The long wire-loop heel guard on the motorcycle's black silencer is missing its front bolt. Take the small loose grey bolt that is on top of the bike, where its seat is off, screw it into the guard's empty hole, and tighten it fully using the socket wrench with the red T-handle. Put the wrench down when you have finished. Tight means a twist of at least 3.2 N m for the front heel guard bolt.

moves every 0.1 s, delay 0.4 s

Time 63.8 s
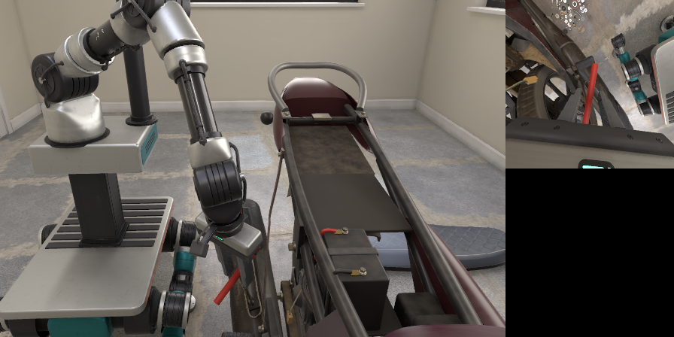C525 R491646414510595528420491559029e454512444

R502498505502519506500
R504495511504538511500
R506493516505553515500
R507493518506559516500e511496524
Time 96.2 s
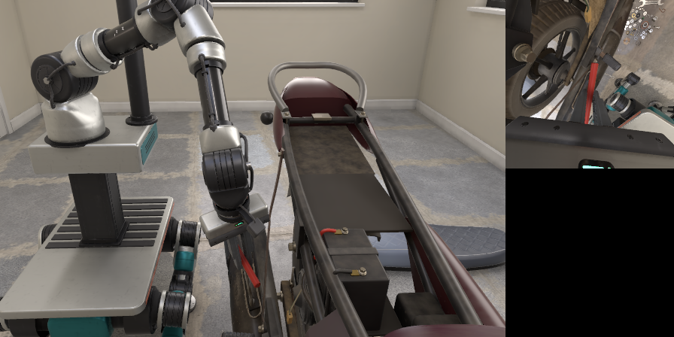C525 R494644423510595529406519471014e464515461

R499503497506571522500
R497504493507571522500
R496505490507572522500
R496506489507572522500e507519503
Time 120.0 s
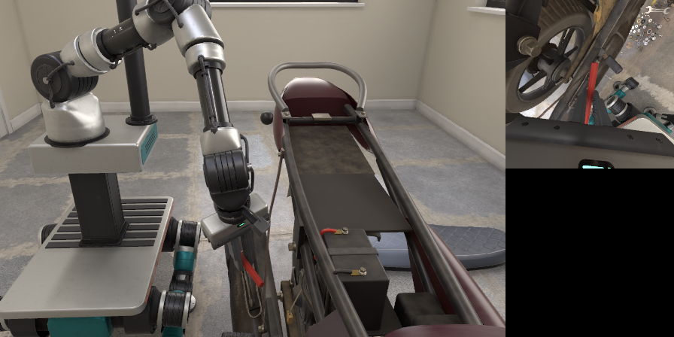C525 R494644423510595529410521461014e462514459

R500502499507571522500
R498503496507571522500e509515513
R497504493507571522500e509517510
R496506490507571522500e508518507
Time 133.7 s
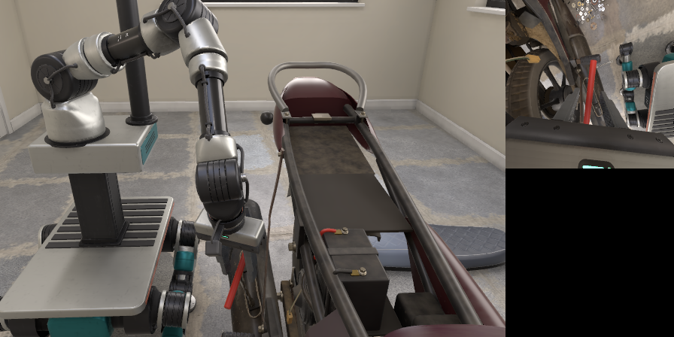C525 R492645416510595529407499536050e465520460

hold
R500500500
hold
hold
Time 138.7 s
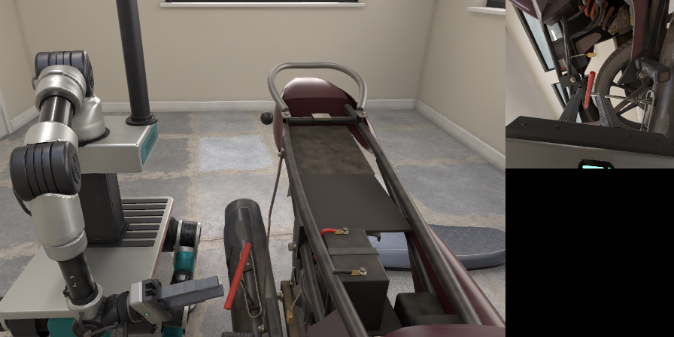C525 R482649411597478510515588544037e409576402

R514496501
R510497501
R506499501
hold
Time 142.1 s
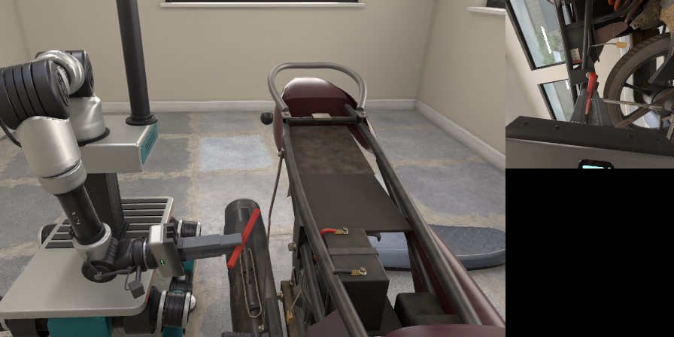C525 R494622414599494508503593536014e411539401

R516470502517507514500
R516470501517507514500
R518470501517507514500
R519470500517508514500
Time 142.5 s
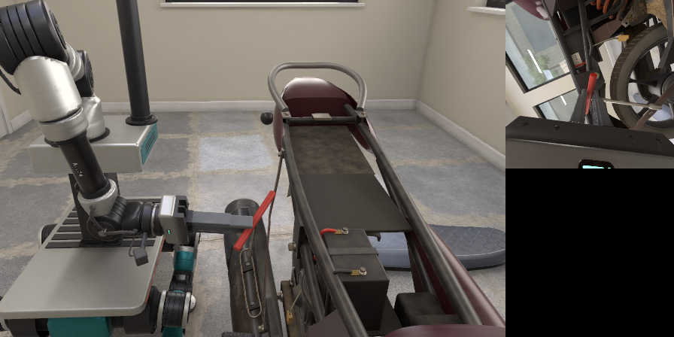C525 R499611414600509500492584554014e412518407

R521470499518508514500
R521470499518508514500
R522470500518507514500
R522470500517507514500
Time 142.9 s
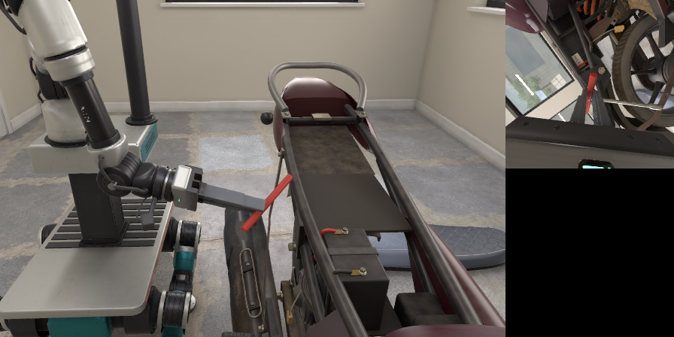C525 R505601415596526496484570570014e412498419

R522470501517507514500
R521472501517507514500
R519478502514507512500
R517485502511507510500
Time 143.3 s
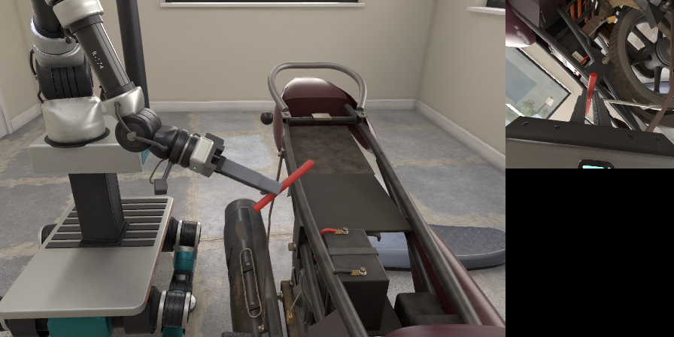C525 R512591415590544495481550584014e409483433

R517490504509506508500e507499505
R518494506508505508500e523494520
R520497509507505510500e538491536
R522499513507506511500e543493542
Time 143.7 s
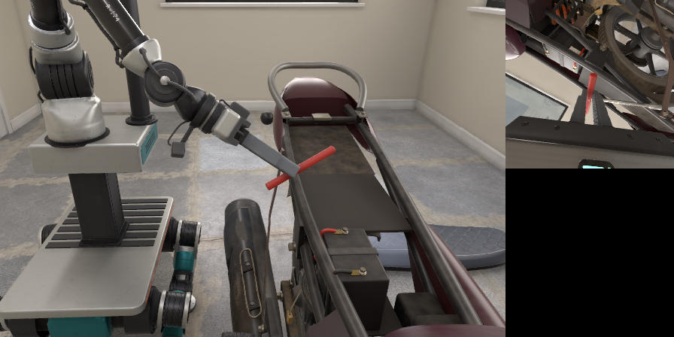C525 R519582416581559498480530593014e404477439

R524501515507506512500e544497542
R527502518508507514500e547503541
R531504521508507515500e549509538
R532508522508508516500e551515535
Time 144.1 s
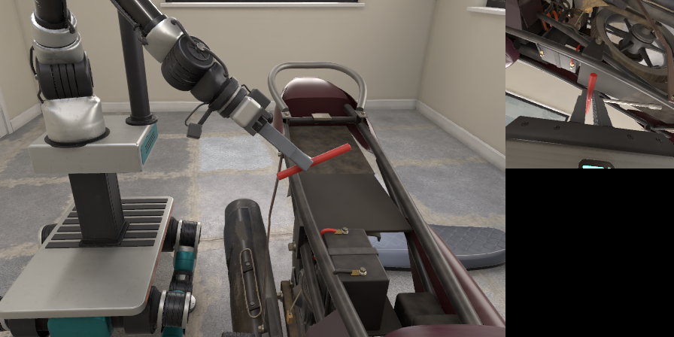C525 R525580418574567499483520597014e410476444

R532511522507508516500e551521532
R527519518506507513500e546524525
R521525514504505509500e539524519
R513531508502503505500
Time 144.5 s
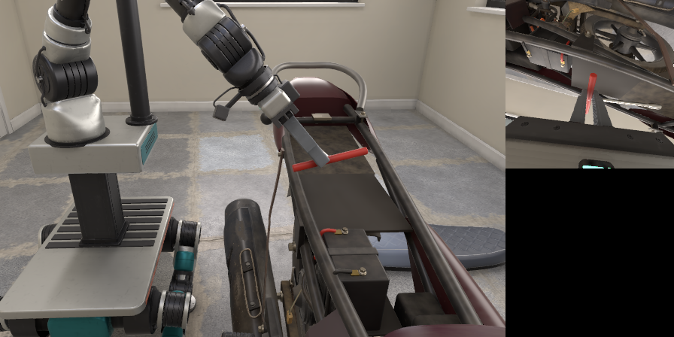C525 R534581423563578501488509599014e425477458

R508532504
R504528501
R502520500
R501511500
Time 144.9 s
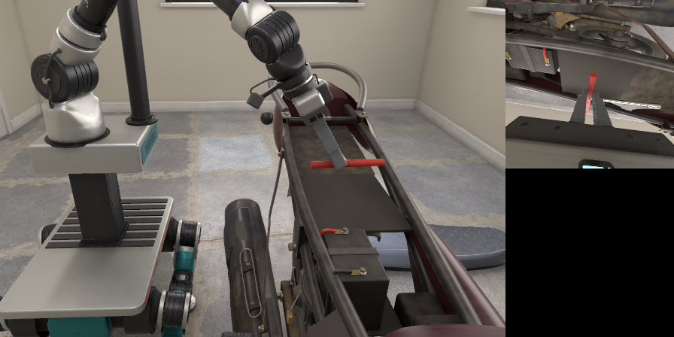C525 R544587430549587502495500600014e441484467

hold
hold
R500500500
R500500500501500500500
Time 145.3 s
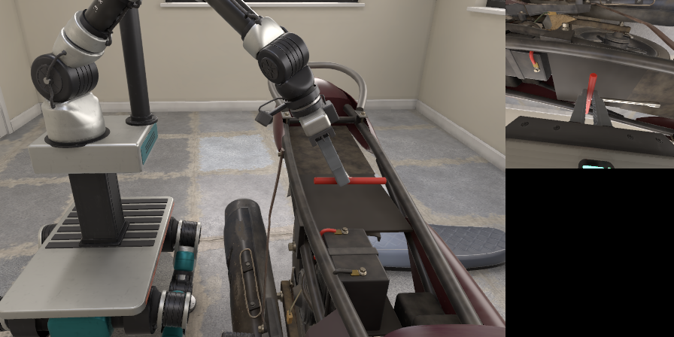C525 R546596431547588502496500600014e447489467

hold
hold
hold
hold
hold
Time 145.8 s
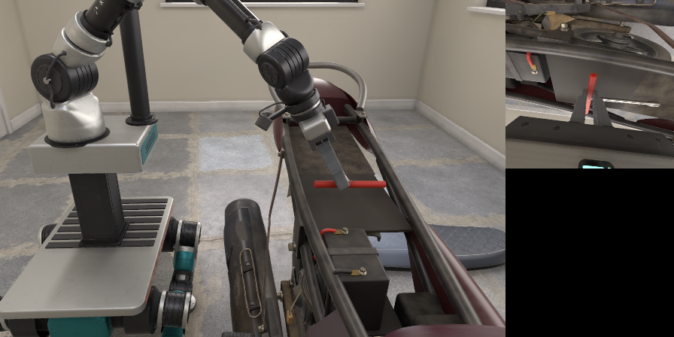C525 R546598431547588502496499600014e447489467

hold
R500501500
R500504500501500499500
R500509501502500499500
R500513500503501499500
R500515501504500499500
R500515500
R500513500503500499500
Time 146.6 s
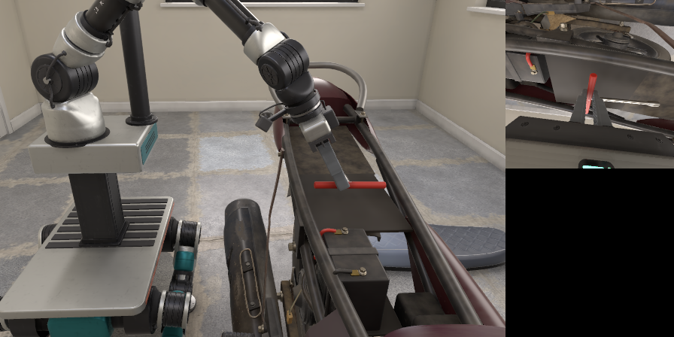C525 R546599431547588503496499600014e447490467

R500510501
hold
R500502500500500500514
hold
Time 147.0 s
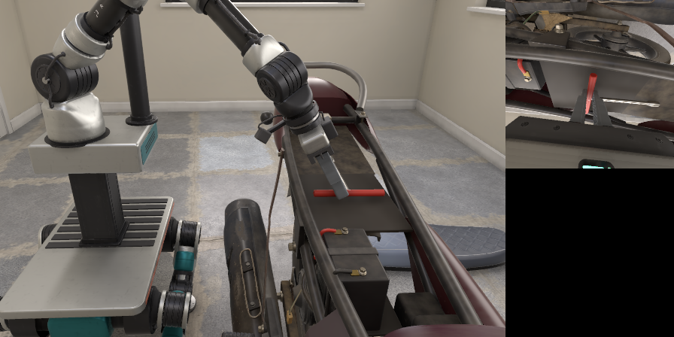C525 R546604431548588506496495600014e449492464

hold
hold
hold
hold
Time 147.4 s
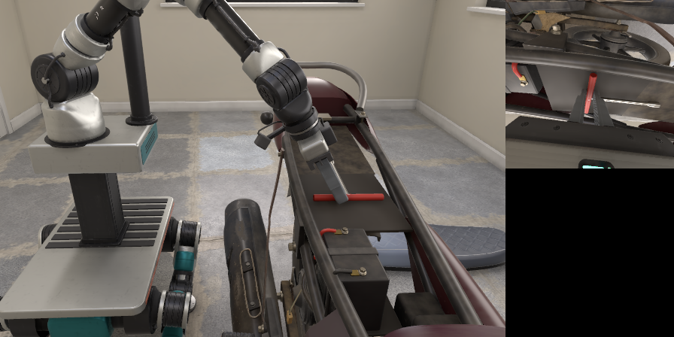C525 R546606431548587507496494600027e449493462

R498497500
R497492499
R494484499
R491477499500500500507
R487468498
R485461498500500500517
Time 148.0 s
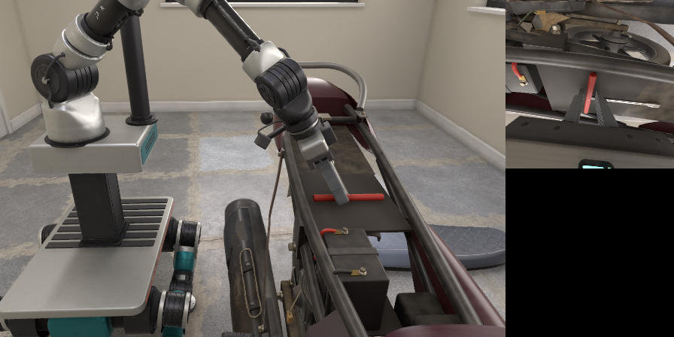C525 R546605431548587507496494600028e449493462

R484454497e476477508
R483450498500500501510e474477509
R483449497
R484452498500500501504
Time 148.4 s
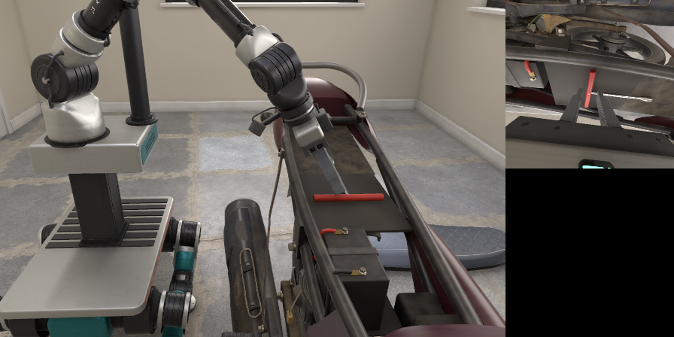C525 R543597430548587507496494600044e446489464

R487462498
R491473499
R495485500
hold
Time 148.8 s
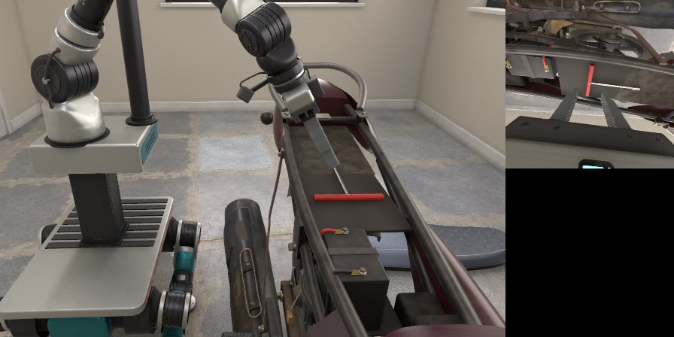C525 R537580430548587507496494600060e437481467

hold
hold
hold
hold
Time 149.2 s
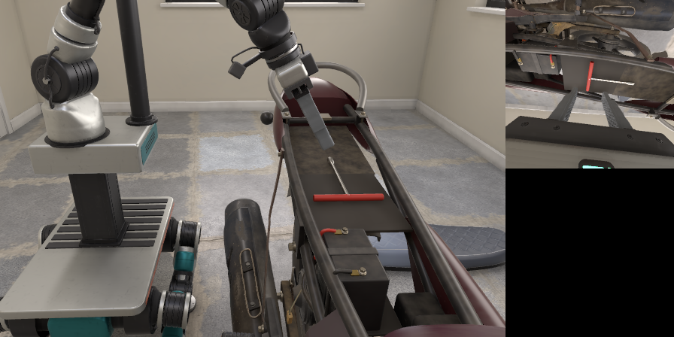C525 R534571429548588507496494600060e432477469

hold
hold
hold
hold
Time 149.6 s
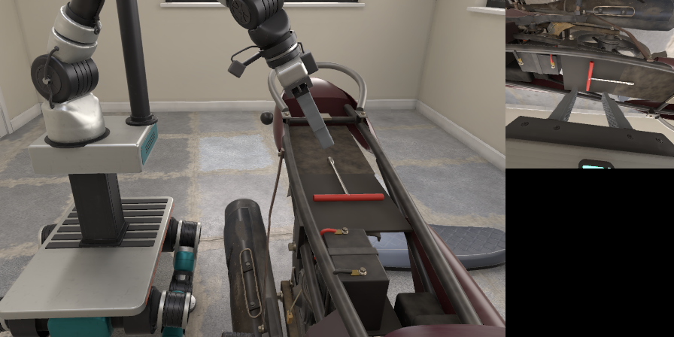C525 R534571429548588507496494600060e432477469

hold
hold
hold
hold
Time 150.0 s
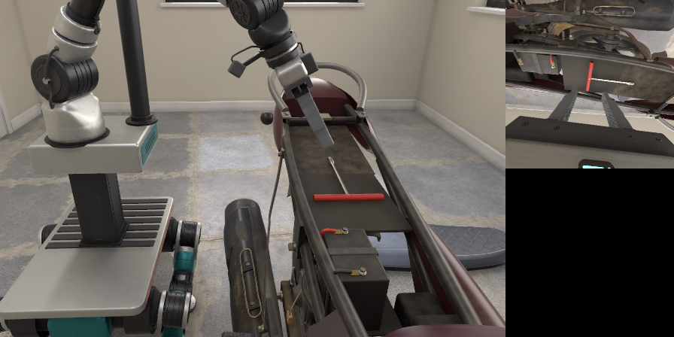C525 R534571429548588507496494600060e432477469

done
